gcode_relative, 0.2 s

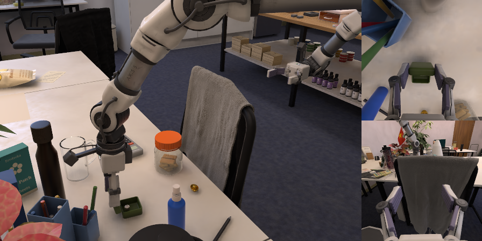R 587 48 195, -20 98 0, 98 20 0, 78. L 385 743 69, 1 7 -100, 99 -12 0, 51. Camera -291 899 617, 79 -41 -46, -46 -89 0

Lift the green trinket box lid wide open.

T2 G91 G1 X0.1 Y0.1 Z-0.3 A0.0 B0.0 C0.0 S61.9
